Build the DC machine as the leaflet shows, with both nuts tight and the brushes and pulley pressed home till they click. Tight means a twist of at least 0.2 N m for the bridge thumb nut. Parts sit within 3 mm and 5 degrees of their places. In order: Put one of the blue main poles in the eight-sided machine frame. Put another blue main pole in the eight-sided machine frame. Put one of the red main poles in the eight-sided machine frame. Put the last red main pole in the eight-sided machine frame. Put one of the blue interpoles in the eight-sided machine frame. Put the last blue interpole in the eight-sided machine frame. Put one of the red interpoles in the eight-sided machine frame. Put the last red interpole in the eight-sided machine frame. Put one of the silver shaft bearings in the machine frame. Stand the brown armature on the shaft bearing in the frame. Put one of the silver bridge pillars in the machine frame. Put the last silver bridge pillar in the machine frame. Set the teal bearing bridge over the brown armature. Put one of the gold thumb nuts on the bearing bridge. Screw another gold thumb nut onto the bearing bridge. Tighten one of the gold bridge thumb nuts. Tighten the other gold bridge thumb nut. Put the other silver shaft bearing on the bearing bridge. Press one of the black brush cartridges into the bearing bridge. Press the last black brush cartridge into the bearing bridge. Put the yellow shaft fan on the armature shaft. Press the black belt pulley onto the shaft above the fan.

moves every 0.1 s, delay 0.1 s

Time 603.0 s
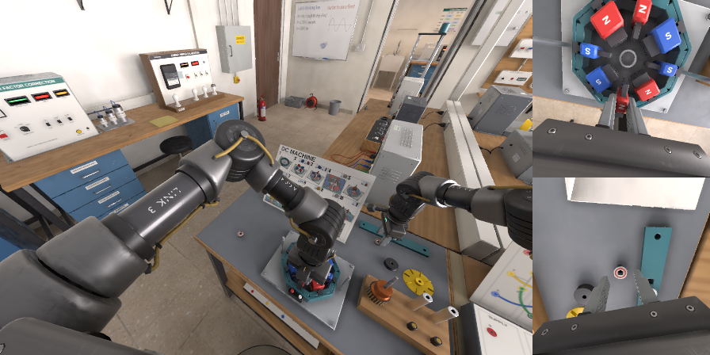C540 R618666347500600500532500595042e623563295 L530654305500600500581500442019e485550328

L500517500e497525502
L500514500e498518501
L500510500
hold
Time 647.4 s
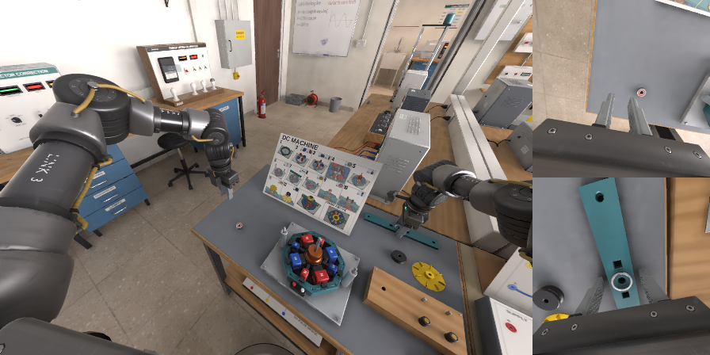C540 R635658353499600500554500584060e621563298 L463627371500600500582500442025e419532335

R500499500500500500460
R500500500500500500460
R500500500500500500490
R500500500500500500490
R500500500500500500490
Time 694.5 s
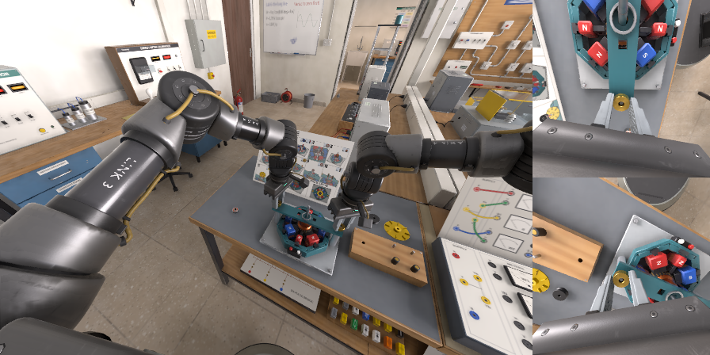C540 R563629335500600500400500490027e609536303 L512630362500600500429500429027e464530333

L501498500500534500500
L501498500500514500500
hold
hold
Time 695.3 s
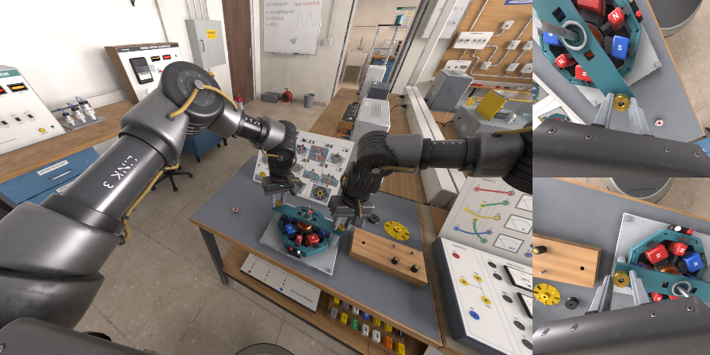C540 R563628335500600500400500498036e608536303 L512629362500600499405500469029e466527331

R500500500500444500500e497490499 L500500499500446500500
R500500500500441500500 L499501500500443500500
R500500500500441500500 L500500500500442500500
R500500500500442500500e495489499 L500500500500443500500
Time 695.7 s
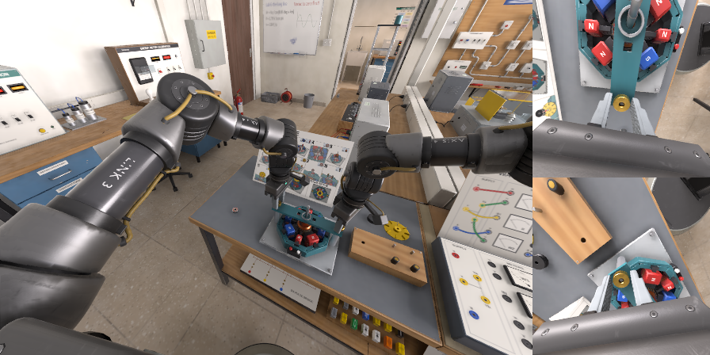C540 R563628335500600500430500428032e607532303 L512629362501600500452500412032e463531334

R501499500500441500500 L500500499500443500500
R500499500500441500500 L500500499500444500500
R500500499500441500500e493490500 L499500500500444501500
R500500500500441500500 L500500500500444501500
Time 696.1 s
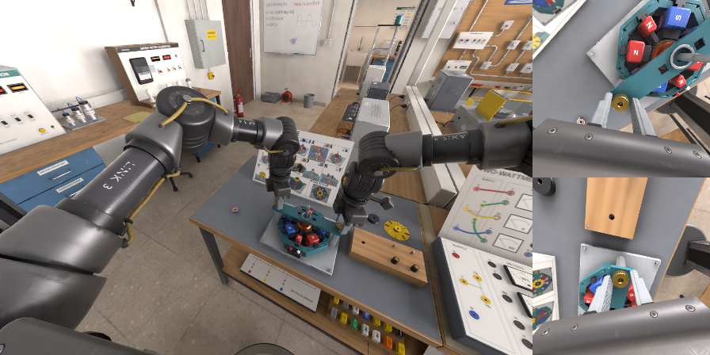C540 R563628335500600500516500401032e605527302 L512629362500600500540500408032e460538336

R500500500500441500500 L500500499500443500500e500504501
R500499500500442500500e499499500 L500500500500444500500e499499500
R500499499500441500500 L500499500500444500500e500500500
R500500500500441500500e501501500 L501500499500443500500e500500500
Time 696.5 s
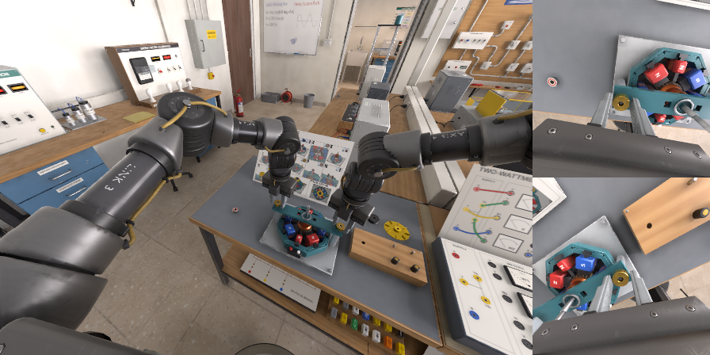C540 R563628335500600500578500438032e603525302 L512629362500600500590500456032e460539336

R500500500500441500500e500501500 L500500500500443500500e500500500
R500500500500441500500 L500500500500443500500e500500500
R500500500500442500500e501501500 L500500500500444500500e500499500
R500500500500442500500 L500500500500444500500e500500500
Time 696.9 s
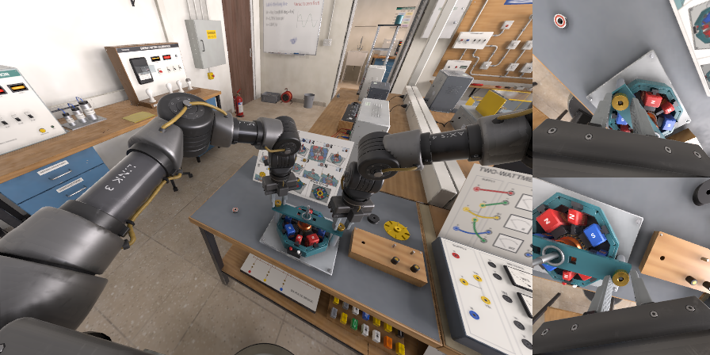C540 R563628335500600500599500516032e603525302 L512629362500600500594500534032e460540336

R500500499500441500500e500500500 L500500500499443500500e500499499
R500499500500441500500e501501500 L500499500499444500500e500500500
R500500500500441500500 L500499500500444500500e500500500
R500500500500441500500e500500500 L500500500500444500500e500500500
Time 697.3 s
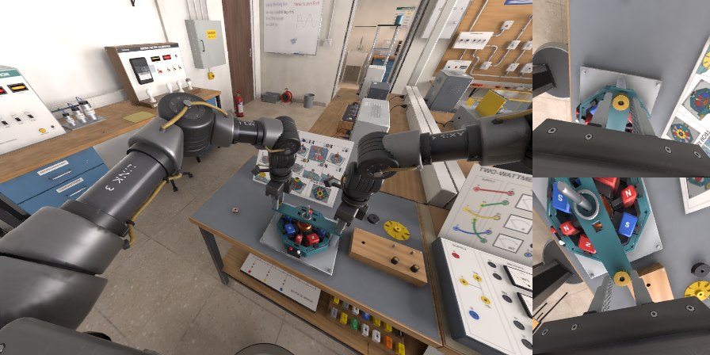C540 R563628335500600500554500584032e603525302 L512629362500600500541500591032e460540336

R500500499500441500500 L499500499500443500500e501500500
R500499500500441500500e501500500 L500500499500443500500e500499499
R500499500500441500500e503503500 L500499500500444500500e500501500
R499500500500445500500 L500500500500443500500e500501500
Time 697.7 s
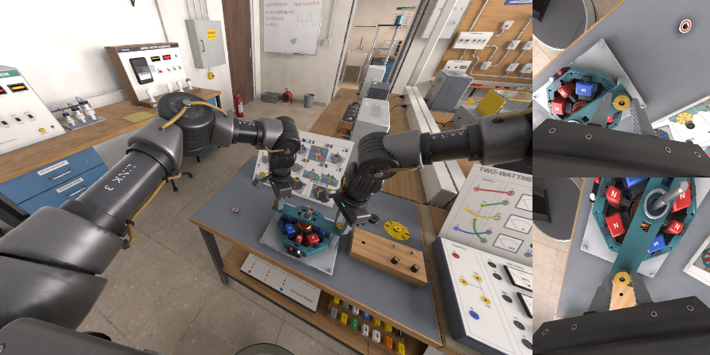C540 R563628335500600500474500596032e603525302 L512629362500600500463500593032e460539336

R500501500500465500500 L500500500500443500500
R500500500500486500468 L500500500500447500468e499505501
L499500500499466500500
R500499500500504500500 L500500500500490500500
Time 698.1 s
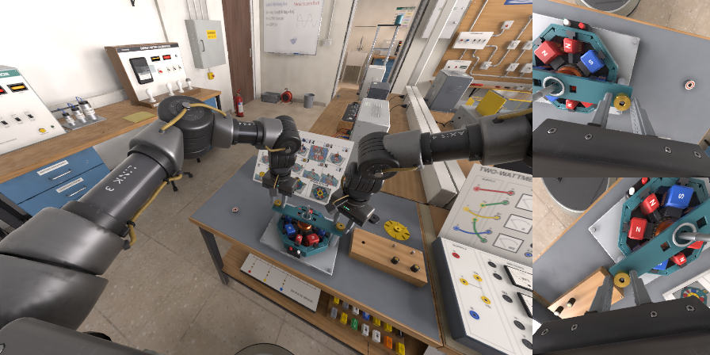C540 R563628336500600500436500577027e603525302 L512629362500600500409500542031e460541337

R501499499500524500500 L501500498500520500500
R501499499500545500500 L501500499500543500500e502488497
R501499499500556500500 L500500499500555500500
R501499499500559500500 L500500499500558500500
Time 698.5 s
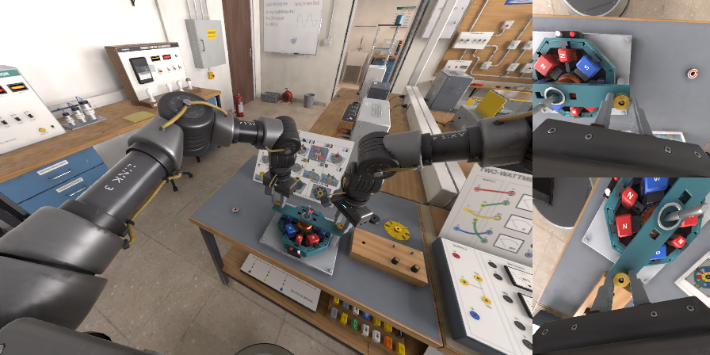C540 R563628336500600500473500596027e604526302 L512629362500600500429500570027e460539336

R501499499500559500500 L500499499500557500500
R501499499500559500500 L500499499500557500500e505485495
R501499498500559500500 L500499499500557500500
R501499498500559500500 L500499500500557500500
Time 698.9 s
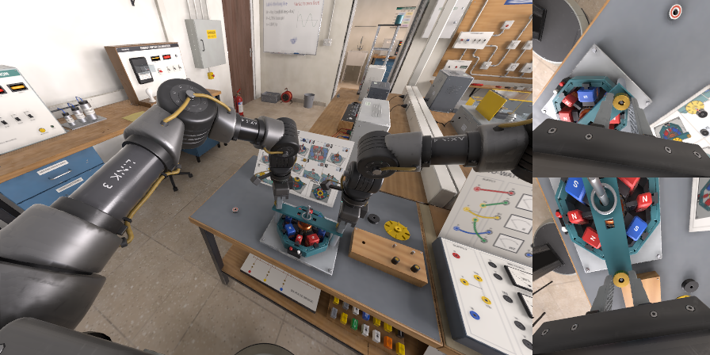C540 R563628336500600500552500585027e606531302 L512629362500600500502500600027e462534334

R501499498500560500500e504507500 L500499500500557500500e503493497
R501499498500560500500 L500499500501557500500e500499500
R501499498499559500500 L500499500501556500500e499501501
R500499498499559500500e500500500 L500499501501556499500
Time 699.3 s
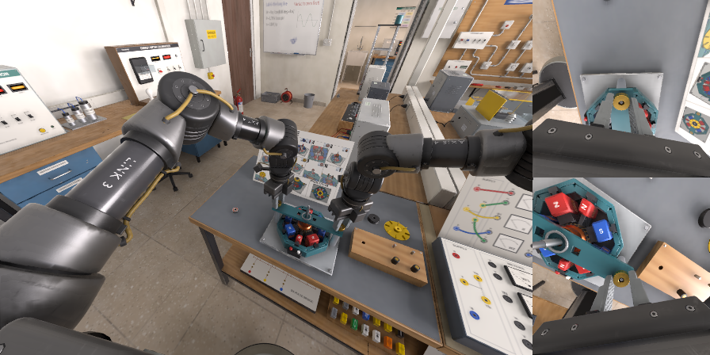C540 R563629336500600500600500508027e608536303 L512629361500600499580500560027e463531333

R500499498500558500500 L500499501500556499500e500499500
R500499498500558500500 L501499501501557499500e499502501
R500499498499559500500e500498499 L501499501501557499500e499501501
R500499498499559501500e499496499 L501499501501557499500e500500500
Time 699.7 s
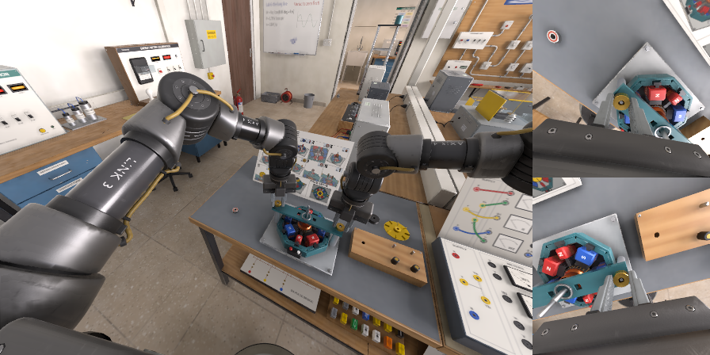C540 R563628336500600500574500432026e608536303 L512629361500600499599500484027e463530333

R500499498500560500500 L501499501501557499500e500499500
R500499498500559500500e500498500 L502499501501556499500e499499500
R500499498500559500500 L502499501500557499500e500500500
R500499498500559500500e501502500 L502499501500558499500e498502501
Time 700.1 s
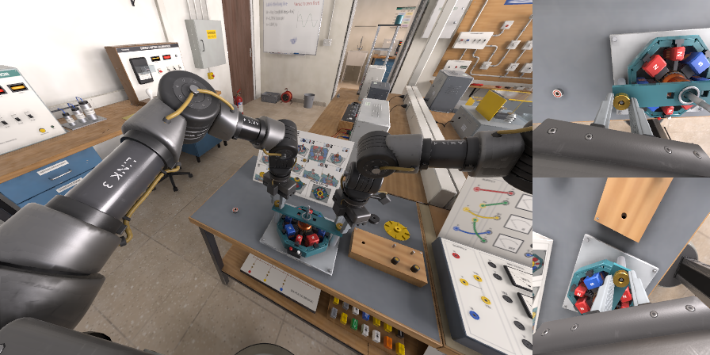C540 R563629336500600500509500400026e608535303 L512629361499600500565500424027e464530333

R500499498500559500500e500500500 L502499500500557499500
R500499499500559500500e500497499 L502499500500557499500e499499500
R500499499500559500500 L502499500500557499500e498502501
R500499499500559500500e501499499 L502499500500557499500e497503502
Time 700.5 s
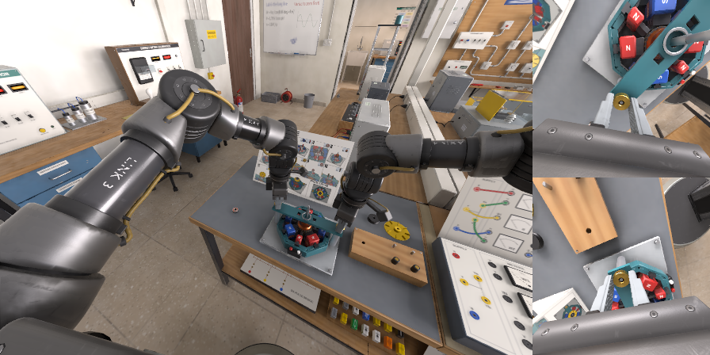C540 R563628336500600500433500426026e608535303 L512629362499600500490500401027e464530333

R500499499501559500500e501497499 L502499499500557499500
R500499499501555500500 L502499499500557499500e503495498
R500498499500536500500 L502499499500558499500
R500498499500515500500 L502499499500554499500
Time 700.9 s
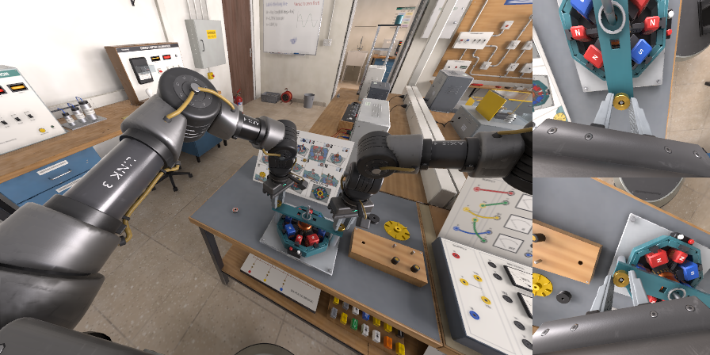C540 R563629335500600500400500498026e609536303 L512629362500600500415500447027e465528332

L502498499500535500500
L502498499500514500500
hold
hold
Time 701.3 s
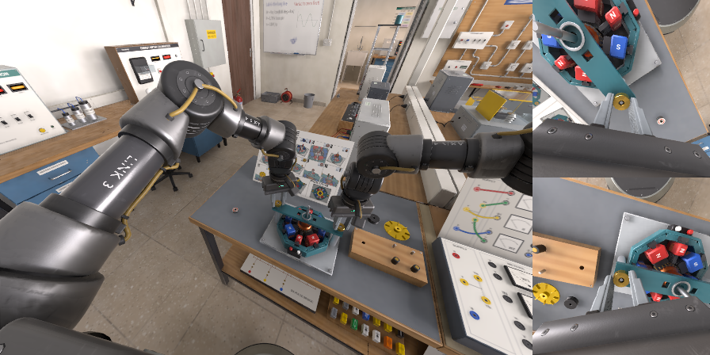C540 R563628335500600500400500501026e609536303 L512629362500600500403500476027e466526331

hold
R500498499500496500510 L502498499500496500510
R500498499500478500506 L502498498500477500505
R500498499499458500500e498491499 L502498499500456500500
R500499499499446500500 L500500499500443500500
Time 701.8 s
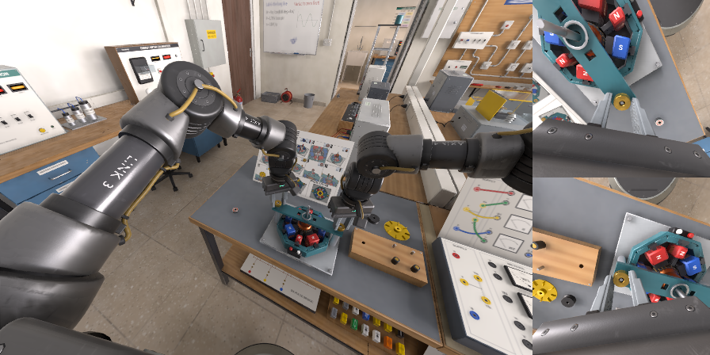C540 R563628335500600500402500482035e608535303 L512629362500600500410500457037e465528332

R500500500500444500500e496489499 L499501500500441500500
R499500500500445500500 L499501500500442500500
R500500500500445500500 L499500500500442500500
R501500499500444500500e496490499 L500499500500442500500
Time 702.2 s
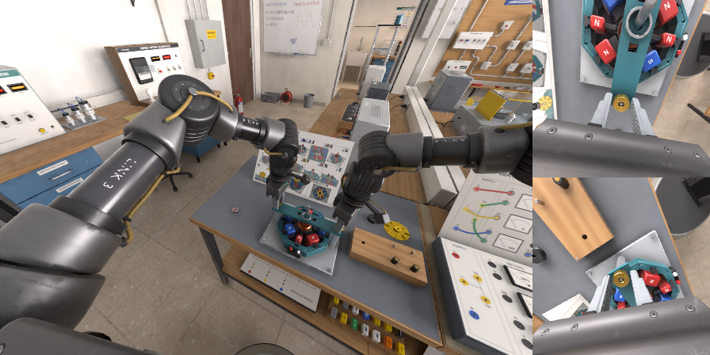C540 R563628335500600500436500423032e607532302 L512629362500600500461500408032e463533334

R500500500500444500500 L500499500500442500500
R500500500500444500500 L500500500500442500500
R500500500500444500500e494490500 L500500500500442500500e497511502
R500499500500445500500 L500501500500442500500e499504501
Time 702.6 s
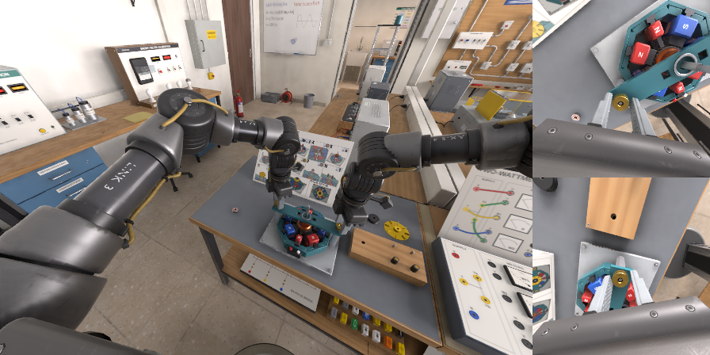C540 R563628336500600500510500401032e605528303 L512629362500600500542500409032e460538336

R500499499500444500500 L500500500500441500500e500500500
R500499499500444500500e500500500 L500500499500442500500e500500500
R500500499500448500468 L500499499500446500468e500499500
R500500501500467500500 L500500500500465500500
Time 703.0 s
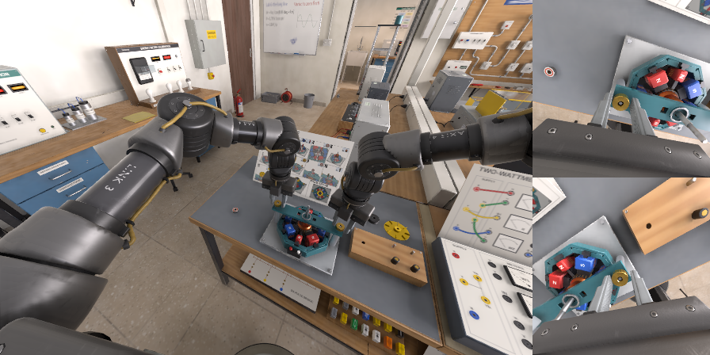C540 R563628335500600500578500437032e603525302 L512629362500600500595500469032e460540337

R500500500500490500500 L500500500500490500500
R500500500500520500500 L501500500500521500500e503491497
R501500499500542500500 L501500499500544500500
R501500499500554500500 L501500499500557500500
